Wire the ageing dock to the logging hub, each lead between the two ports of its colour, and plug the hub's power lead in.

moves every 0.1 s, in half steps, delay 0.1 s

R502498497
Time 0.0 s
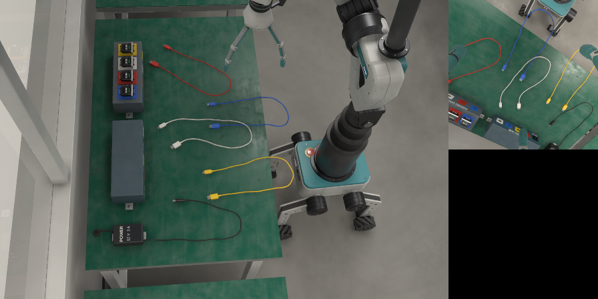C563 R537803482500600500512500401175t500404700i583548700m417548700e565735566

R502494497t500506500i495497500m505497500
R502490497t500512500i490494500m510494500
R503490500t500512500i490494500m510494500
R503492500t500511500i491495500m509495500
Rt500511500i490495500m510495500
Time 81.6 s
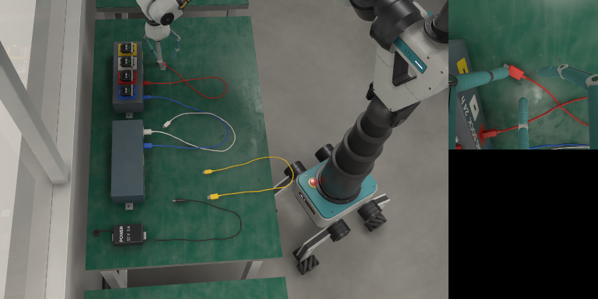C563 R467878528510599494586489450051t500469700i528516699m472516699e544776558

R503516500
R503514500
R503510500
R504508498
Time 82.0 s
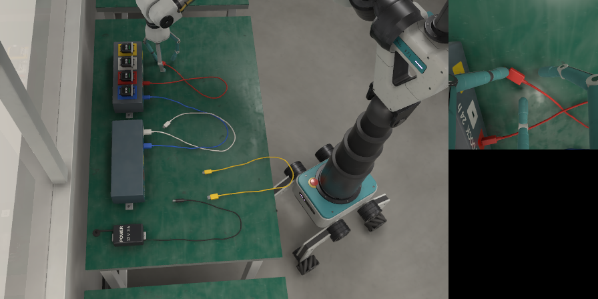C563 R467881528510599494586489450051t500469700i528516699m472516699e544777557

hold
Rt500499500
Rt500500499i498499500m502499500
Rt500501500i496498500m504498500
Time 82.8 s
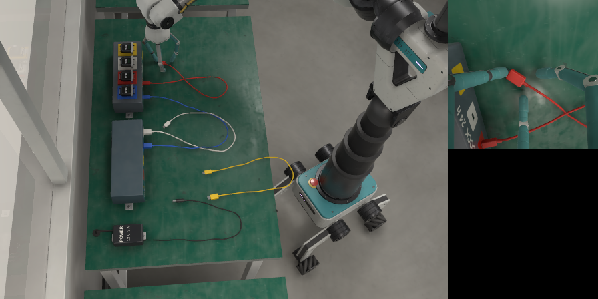C563 R467882528509599494586489450045t500467699i524514699m476514699e544777557

Ri496498500m504498500
Ri496498500m504498500
Ri496498500m503498500
Ri496498500m503498500
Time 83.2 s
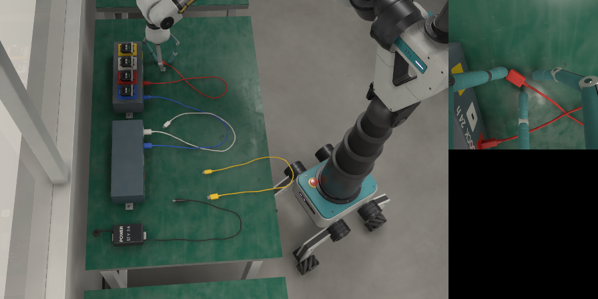C563 R467882528509599494586489450037t500467699i518511699m482511699e544777557

Ri496498500m503498500
Ri496498500m503498500
Ri496498500m503498500
Ri496497500m503498500
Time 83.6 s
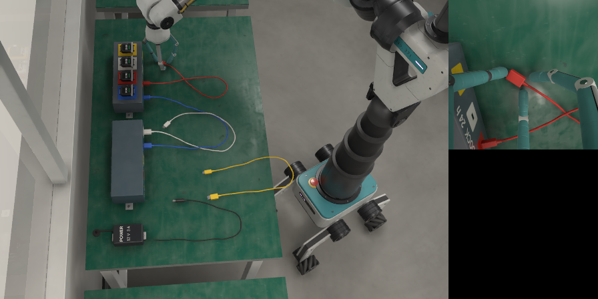C563 R467882528509599494586489450030t500467699i513508699m486509699e544777557

Ri496497500m503498500
Ri496497500m503498500
Ri496498500m503498500
Ri501500500m503498500
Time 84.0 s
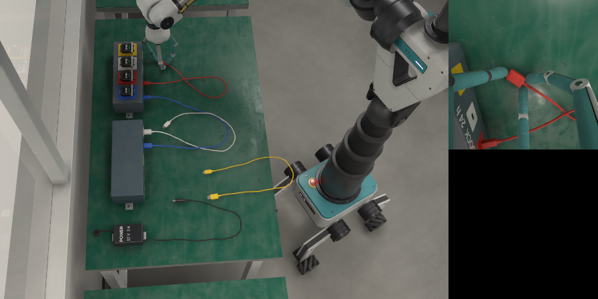C563 R467882528509599494586489450024t500467699i509505700m489506699e544777557

Rt500499501i501500500m503498501
Rm504498501
Rt500501500i497498499m502499499
Rt500502500i496497499m502498498
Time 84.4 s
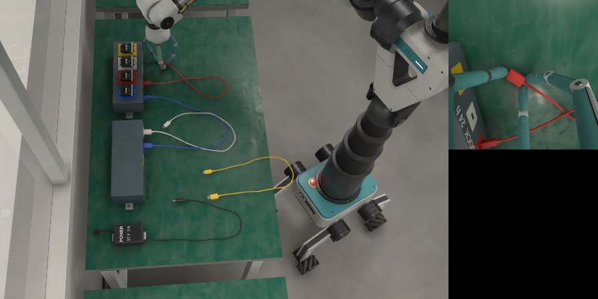C563 R467882528509599494586489450023t500467699i510506700m492505700e544777557

R504502498502500501500
R507500498509500512500i497498499
R511498496516500525500
R515498494522500537500
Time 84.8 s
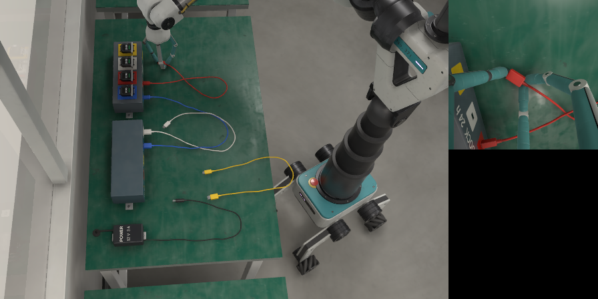C563 R467882528508600496586491450022t500467699i508505699m492505699e544777558

R516496492524500541500t500502500i496497499m503498499
R517496488524500544500i497498499
R515496487523500543500i497498499
R513496490516498532500t500502499i496498499m504499499
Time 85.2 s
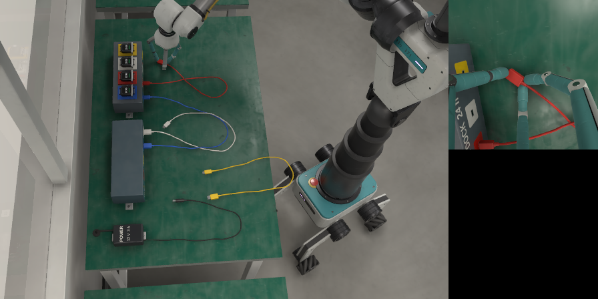C563 R467882528484598511585519450019t500469699i507504699m492504699e551773566

R509496492
hold
R502496497500500503500m504499499
hold
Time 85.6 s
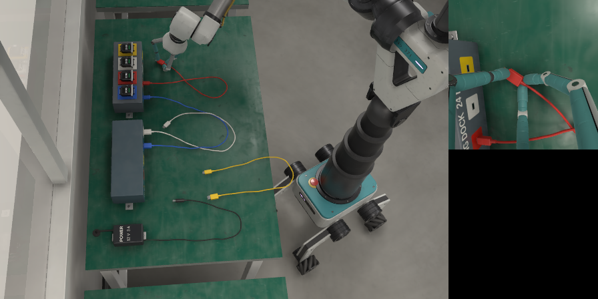C563 R467882528474595515582530452017t500471698i507503699m492503699e553773567

hold
Rt500502500i494498498m506498498
Rt500507499i488494496m512494496
Rt500512497i482491492m519491492
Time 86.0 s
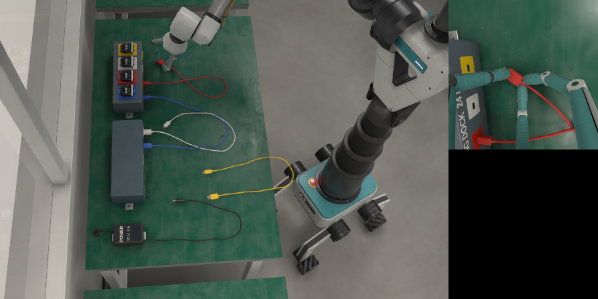C563 R467882527473595515582531452014t500474698i506502699m492502699e553773568

Rt500512497i480491491m520491491
Rt500509498i479492491m521492491
R503498500t500506499m521493492
Rt500506499
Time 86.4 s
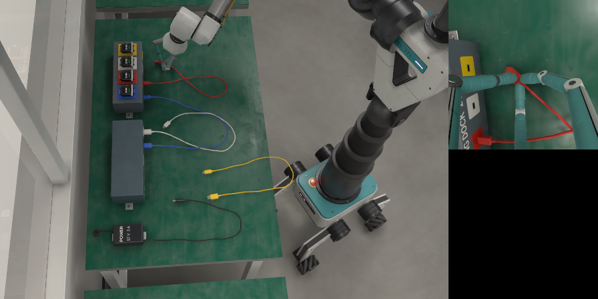C563 R467882527473595515582531452007t500483696i505498698m493498698e553773568

Ri478493492m522493492
Rt500506499i478493491
Ri477492491m523493491
Rt500507498i477492490m523492490
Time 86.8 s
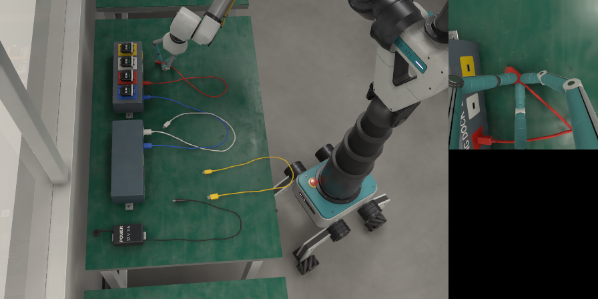C563 R467881527473595515582531452007t500483696i506498699m494498699e553773568

R503500500
hold
hold
R502486497t500506499i477492490
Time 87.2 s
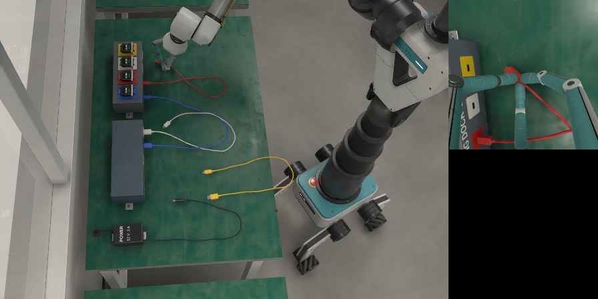C563 R467882527473595515582531452006t500484696i506498700m493498699e553773567

R502472491m523493491
R505454474500496503500
R508442451502494504500m523493491
R514438420502488507500i477492491
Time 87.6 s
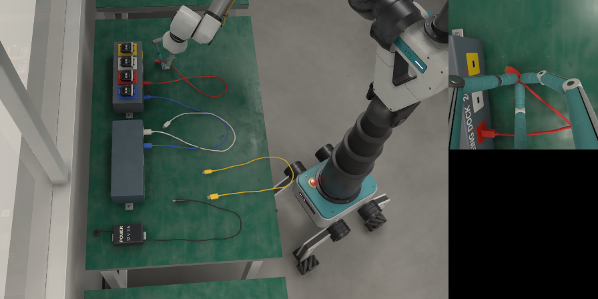C563 R467878525473595515582531453006t500484696i506498700m494498700e553772568

R515440395503484510500
R517448377503480510500
R517456367503478512500t500506499e468520466
R518466365503478512500
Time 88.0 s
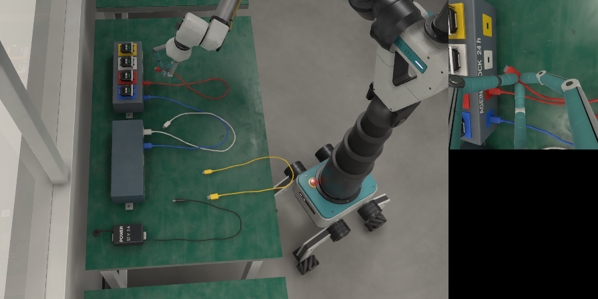C563 R469869509467593514585536461006t500485696i505497700m494498700e551773566

R518474362503476515500
R518478362503474515500m524492490
R516484361503474515500
R516488361503474515500i476492489
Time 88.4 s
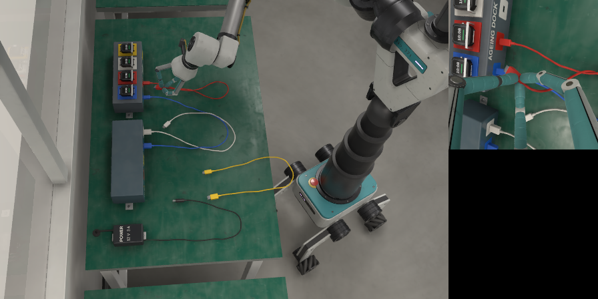C563 R471865487458590511586543473006t500485697i506497700m494498700e545778559

R516492361502474517500t500506498i476492490
R515496360502472517500
R514498361502472517500
R514502361503474515500
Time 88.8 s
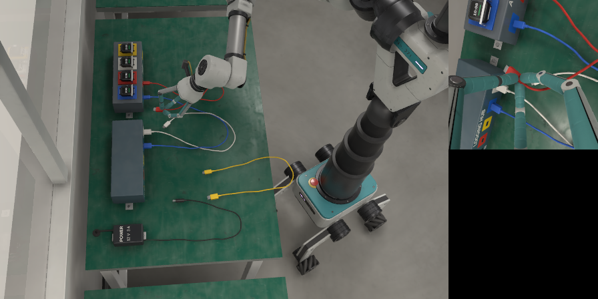C563 R472864465449586505585551486006t500485697i506497701m494498700e539785548

R511506362503476515500
R509512361502478514500e471540404
R508518362502478514500
R504526364501480511500
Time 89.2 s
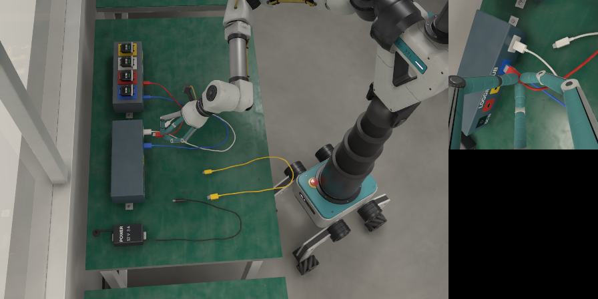C563 R473865440442581499581558499006t500485697i506497701m494498700e533794529

R500534369503484510500
R495542385
R491546407499494504500
R488544437
